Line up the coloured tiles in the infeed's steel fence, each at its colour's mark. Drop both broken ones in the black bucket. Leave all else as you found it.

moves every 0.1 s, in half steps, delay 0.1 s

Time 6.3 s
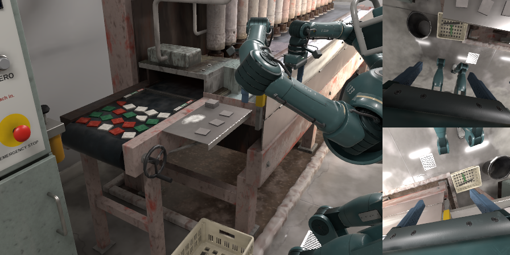C526 R594614573500600500439500420110e660570607 L546602517500600500562500579110e533558443

hold
B500500502
B502500507
B503500515
B505500523
B506500531
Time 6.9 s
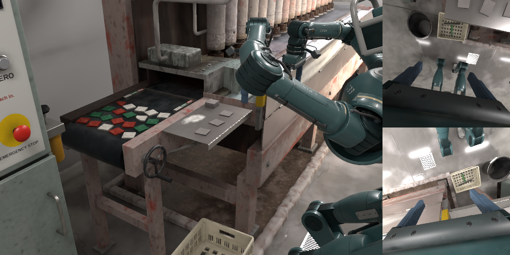C526 R592614573499600500441500419110e657570608 L545602515500600500560501580110e533558441

B508499538
B510499546
B511499552
B512500558
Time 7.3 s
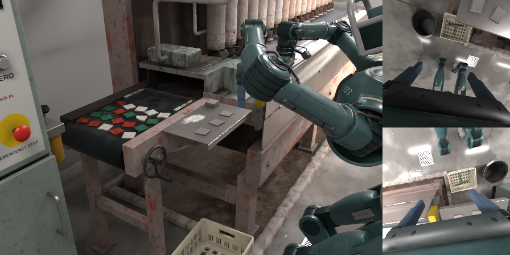C526 R580614569500600500450500413110e642570611 L540602507500600500551501586110e536558432

B513500564
B515500569
B516500574
B517500578
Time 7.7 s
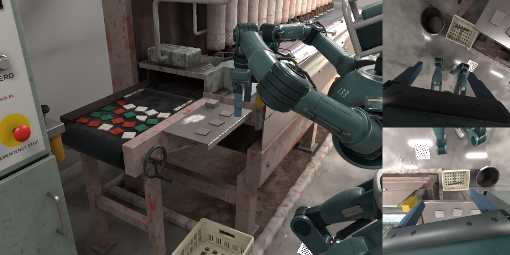C526 R561614559500600500466500406110e614570611 L532602491500600500535500594110e542558416

B517500581
B517500584
B518500586
B518500587
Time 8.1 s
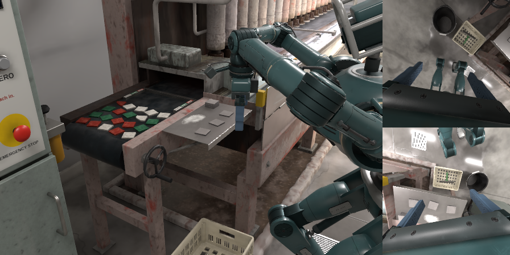C526 R540614542500600500489500401110e579570605 L528602469500600500512500599110e554558399

B519500588
B518500587
B518500587
B518500585
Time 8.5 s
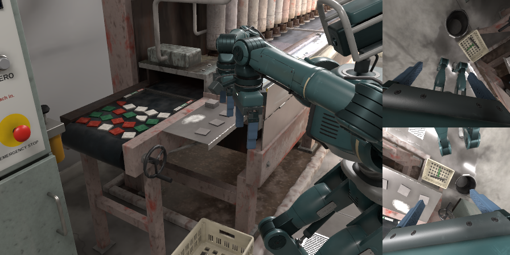C526 R522614518500600500514500401110e544570589 L528602444500600500487500599110e572558383

B518500583
B517500580
B516500576
B515500572
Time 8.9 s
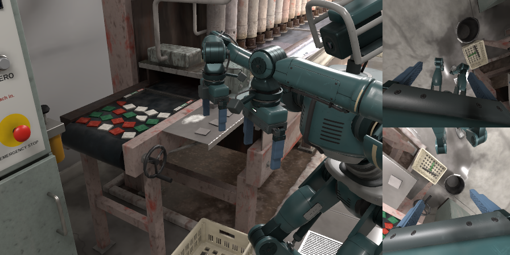C526 R511614492500600500538500407110e515570566 L535602422500600500463500593110e592558373

B514500567
B513500562
B512500556
B510500549
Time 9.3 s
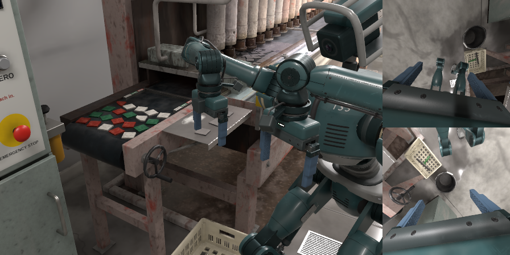C526 R507614469500600500555500417110e497570543 L544602405500600500446500584110e610558369

B509499542
B507499535
B506500528
B504500520
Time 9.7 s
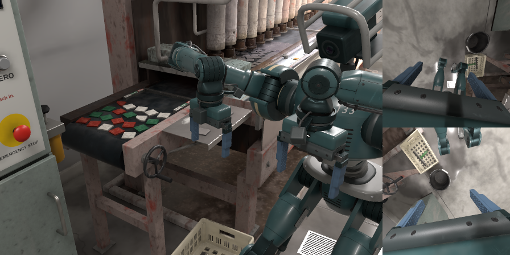C526 R506614454500600500565500424110e487570526 L552602396500600500435500576110e621558368

B503500512
hold
hold
hold
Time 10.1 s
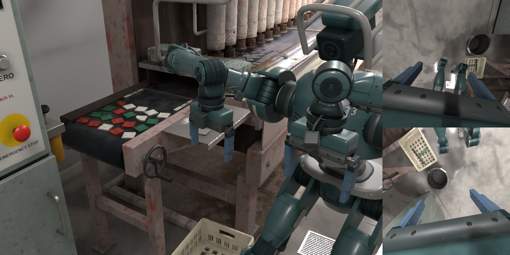C526 R507614449500600500569500427110e484570520 L555602393500600500432500574110e625558367

hold
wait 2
R500500500500502498500
R500500498497506496500
R497502495496510491500
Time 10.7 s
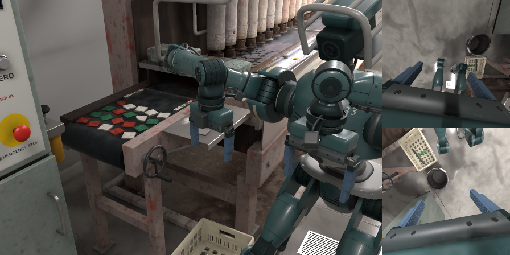C526 R507614449500600499568499427110e484570521 L554602393500600500432500574110e625558367

R494502491493516487500e491524508
R492502489490522482500e488536513
R489502488489528478500e489538517
R483500489489534474500e490540522
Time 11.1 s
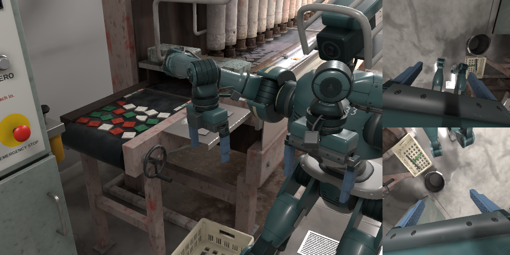C526 R506614448509599494559490420110e483575522 L554602393500600500432500574110e625558367

R480500490490540469500e491546526
R469500490489546466500e492552532
R460502494488552462500e495556538
R449500498490558459500e499558547
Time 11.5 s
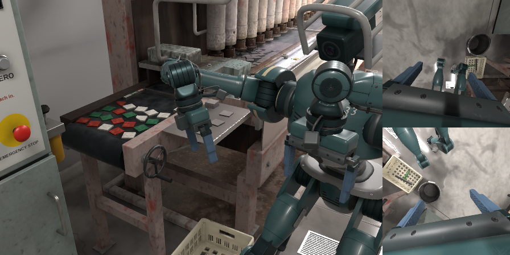C526 R501614445527595481531473409110e481584528 L555602393500600500432500574110e625558367

R438502505491562457500e504556548
R427504513493566455500e509552553
R415506525494570452500e514548560
R403506536496574452500e521544563 Le500504500
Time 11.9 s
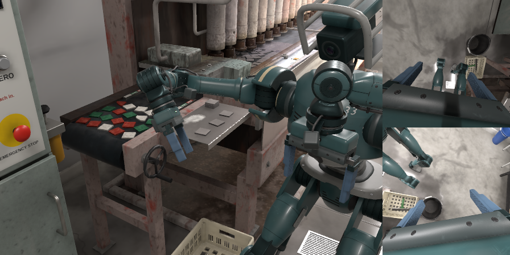C526 R489614446541582460479465409110e482595537 L554602393500600500432500574110e625558367

R394506550498578451500e525536564
R389508564498580451500e532526569
R383508579501580453500e536520568
R382506594501580455500e538504566
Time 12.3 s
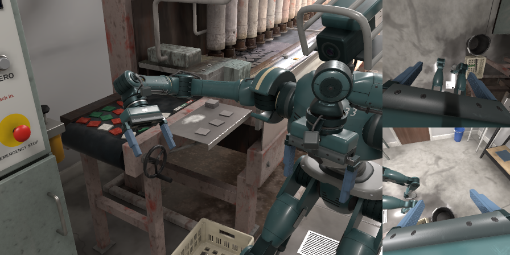C526 R467615456538565435425481437110e487603551 L554602393500600500433500574110e625558367

R386504609501580457500e540492563
R388514633509584455500e548478566
R399534664523588450500
R414542689530590449500
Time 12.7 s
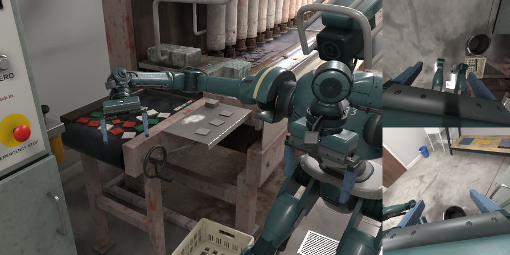C526 R443617479515558420401512490110e495602565 L554602393500600500432500574110e625558367

R433530700533590452500e555434550
R449516698536590458500e551420539
R462508696539592461500e546408523
R477504695540594465500e541406510
